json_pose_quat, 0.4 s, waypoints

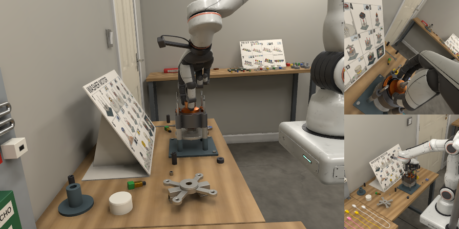R 485 -106 965, 1 -4 -100, 12 -99 4, 44, tips 21 33 176, 33 99 178, 9 99 178, -14 56 91, -30 55 84. Base. Camera 528 767 1165, 2 -96 -27, -100 0 -6
{"arm": {"position": [0.485, -0.106, 0.965], "rotation": [0.022, 0.998, 0.061, 0.005], "gripper": 0.044, "thumb": [0.021, 0.033, 0.176], "index": [0.033, 0.099, 0.178], "middle": [0.009, 0.099, 0.178], "ring": [-0.014, 0.056, 0.091], "little": [-0.030, 0.055, 0.084]}, "base": [0.000, 0.000, 0.000]}

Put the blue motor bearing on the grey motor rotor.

{"arm": {"position": [0.485, -0.105, 0.969], "index": [0.033, 0.100, 0.178], "ring": [-0.014, 0.057, 0.094]}}
